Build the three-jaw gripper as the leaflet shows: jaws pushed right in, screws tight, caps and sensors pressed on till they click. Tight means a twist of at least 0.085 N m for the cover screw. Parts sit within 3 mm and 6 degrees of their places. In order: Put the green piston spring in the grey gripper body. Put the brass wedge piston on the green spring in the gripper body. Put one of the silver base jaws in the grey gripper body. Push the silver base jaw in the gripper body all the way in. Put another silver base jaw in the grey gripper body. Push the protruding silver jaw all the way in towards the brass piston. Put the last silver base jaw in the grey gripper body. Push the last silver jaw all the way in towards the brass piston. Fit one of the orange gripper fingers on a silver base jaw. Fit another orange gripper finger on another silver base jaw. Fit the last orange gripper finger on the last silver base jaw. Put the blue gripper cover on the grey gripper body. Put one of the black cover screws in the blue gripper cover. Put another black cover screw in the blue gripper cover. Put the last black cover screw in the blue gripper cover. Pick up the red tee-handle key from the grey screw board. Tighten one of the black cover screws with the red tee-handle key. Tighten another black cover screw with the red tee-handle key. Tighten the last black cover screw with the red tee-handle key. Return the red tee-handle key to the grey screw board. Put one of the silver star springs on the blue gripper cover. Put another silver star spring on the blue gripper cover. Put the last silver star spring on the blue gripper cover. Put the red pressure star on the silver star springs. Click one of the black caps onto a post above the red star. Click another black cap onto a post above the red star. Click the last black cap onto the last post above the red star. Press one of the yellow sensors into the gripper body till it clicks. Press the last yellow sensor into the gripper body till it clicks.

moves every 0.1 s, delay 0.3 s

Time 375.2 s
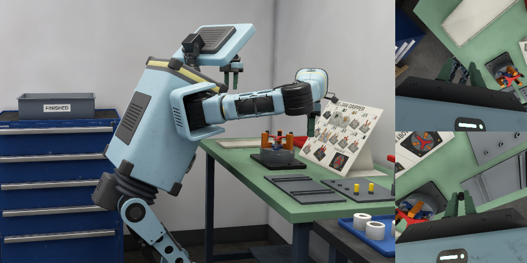C510 R608583715500600499501499400015e581539642 L543549852500600500577500436038e476527871

R468500553500483500500
R471501548500483500500
R477502538501486500500
R483504528501490500500
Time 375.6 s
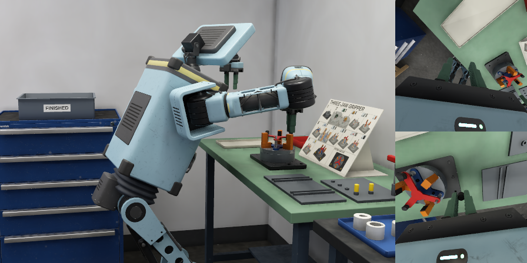C510 R591583742500600499532499405015e587536666 L543549852500600500577500436038e476527871

R490506516500495500500
R496507507500498500500
R500506502
hold
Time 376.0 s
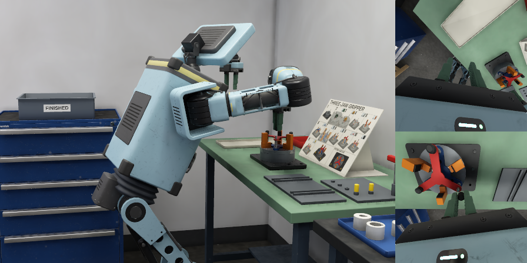C510 R584584754500600500546500411015e587536677 L543549852500600500577500436038e476527871

R500501500
hold
hold
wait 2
R500506500
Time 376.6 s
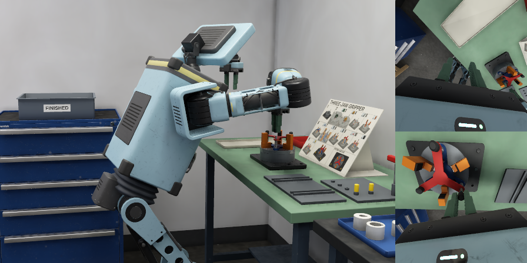C510 R583586755500600500547500412015e588537678 L543549852500600500577500436038e476527871

R500512500
R500513500
R500509500
R499505500
R499502500
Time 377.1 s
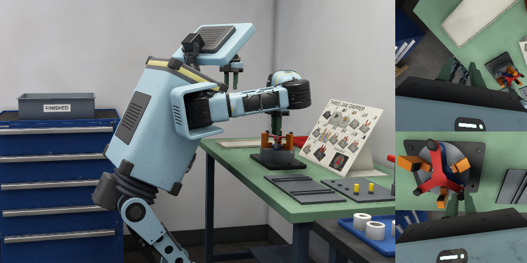C510 R583590755500600500547500411015e588539678 L543549852500600500577500436038e476527871

hold
hold
R499503500e500499498
R499506500e500499499
R499507500
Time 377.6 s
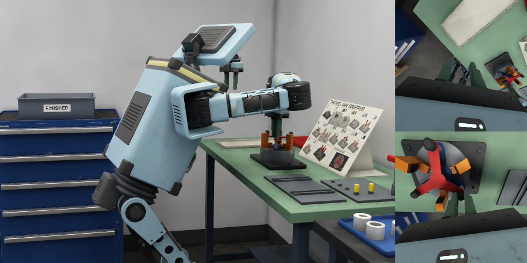C510 R583591755500600500546500411015e588540678 L543549852500600500577500436038e476527871

R499508500
hold
hold
R499502500
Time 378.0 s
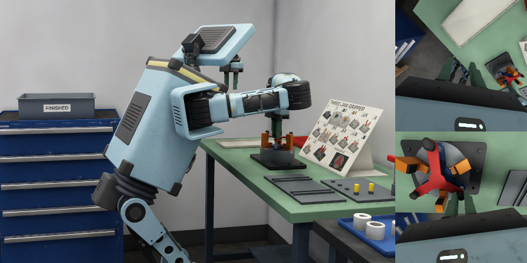C510 R584592755501600500546500411015e588539678 L543549852500600500577500436038e476527871

R499498500
R498497500
hold
hold
hold
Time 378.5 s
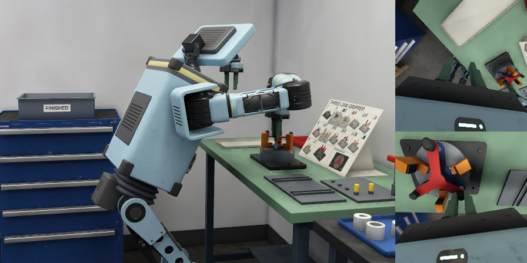C510 R584592755500600500546500411015e588540678 L543549852500600500577500436038e476527871

R499497500500500501510
R499497500500500501509
R499497500500500500500
hold
hold
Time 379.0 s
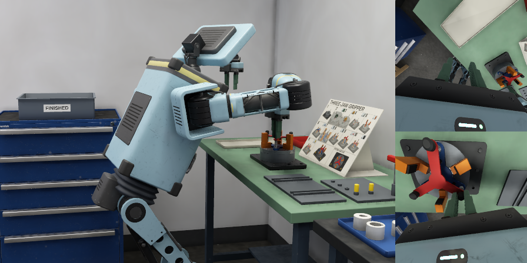C510 R584592755500600500547500412019e588540678 L543549852500600500577500436038e476527871

hold
R500495499
R500485499
R503480494500505500500
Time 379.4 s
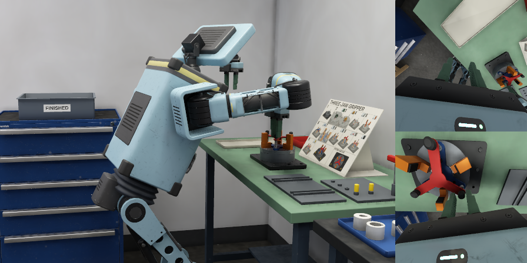C510 R583591755500600500547500412024e588539678 L543549852500600500577500436038e476527871

R508482484500512500500
R514487469500522500505
R520493456500531500500
R525498447500537500500e494500449
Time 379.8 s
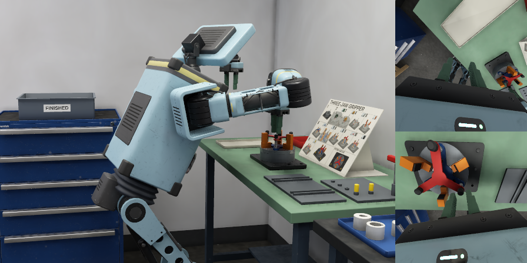C510 R584586754500600500544500410024e588537677 L543549852500600500577500436038e476527871

R527500443500541500500e490501447
R527500442500542500500e486502446
R526501441500542501500e484504451
R527499442500542500500e482504455
